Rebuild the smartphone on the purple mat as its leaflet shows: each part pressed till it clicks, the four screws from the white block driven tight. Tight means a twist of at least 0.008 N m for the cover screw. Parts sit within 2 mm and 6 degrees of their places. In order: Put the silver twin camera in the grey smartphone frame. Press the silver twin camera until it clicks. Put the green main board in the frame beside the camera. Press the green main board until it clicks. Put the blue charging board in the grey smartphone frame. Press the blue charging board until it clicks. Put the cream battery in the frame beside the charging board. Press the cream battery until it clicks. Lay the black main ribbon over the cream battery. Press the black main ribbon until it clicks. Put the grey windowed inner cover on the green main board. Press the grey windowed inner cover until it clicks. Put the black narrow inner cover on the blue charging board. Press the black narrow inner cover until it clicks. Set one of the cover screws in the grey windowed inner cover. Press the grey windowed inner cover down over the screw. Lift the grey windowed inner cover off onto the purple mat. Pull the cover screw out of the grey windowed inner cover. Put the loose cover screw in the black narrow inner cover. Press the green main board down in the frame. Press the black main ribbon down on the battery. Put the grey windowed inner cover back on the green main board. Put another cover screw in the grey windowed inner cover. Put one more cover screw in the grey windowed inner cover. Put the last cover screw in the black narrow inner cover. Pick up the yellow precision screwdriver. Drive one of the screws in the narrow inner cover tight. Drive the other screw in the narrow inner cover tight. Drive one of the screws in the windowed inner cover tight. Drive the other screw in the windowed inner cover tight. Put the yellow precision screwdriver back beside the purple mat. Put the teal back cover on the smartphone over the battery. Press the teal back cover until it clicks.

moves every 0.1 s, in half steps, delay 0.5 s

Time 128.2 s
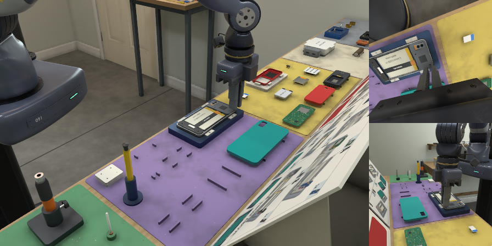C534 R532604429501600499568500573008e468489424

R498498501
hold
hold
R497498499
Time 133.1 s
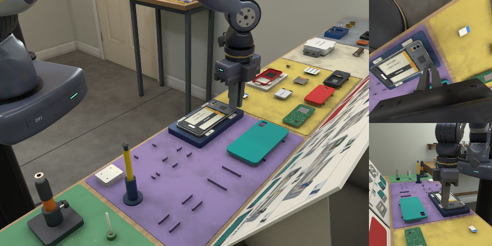C534 R532604428501600499578500562008e467489424

R497496503500458500500
R497496503500440500500
R497496505500430500500
R497496505500424500500
R498498507500420500500
R498500507500424500500
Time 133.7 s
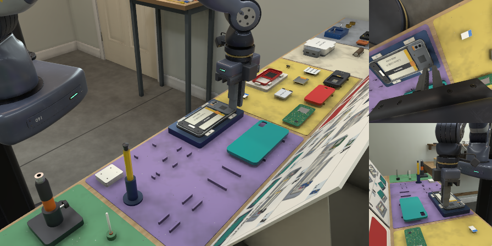C534 R532603428501600499570500572011e467489424

R497504505500428500500
R497504503500438500500
R497504503500456500500
R499504503500472500500
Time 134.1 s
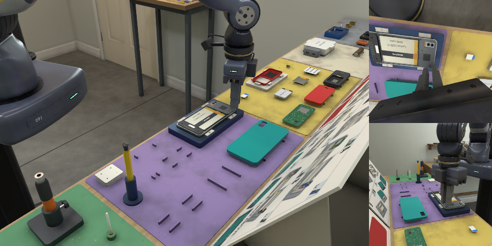C534 R532603430502600500522500598011e467489424

R498502501500486500500
R497498499
hold
hold
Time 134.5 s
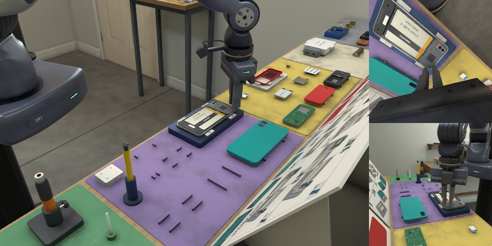C534 R532604431502600500472500596011e467489425

hold
hold
hold
hold
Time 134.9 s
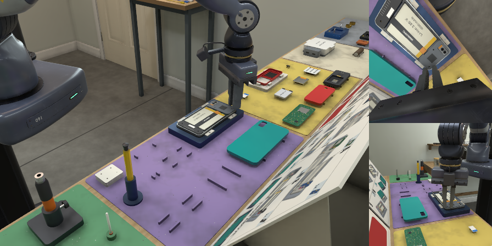C534 R532605431501600501463500593011e468490425

R497500499
R497502499
R495504497
R495504497
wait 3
R497498499500500500497
hold
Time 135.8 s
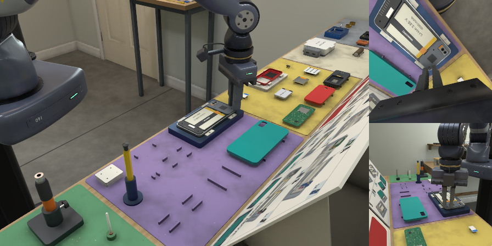C534 R532605431501600501463500593011e468490425

hold
hold
hold
hold
hold
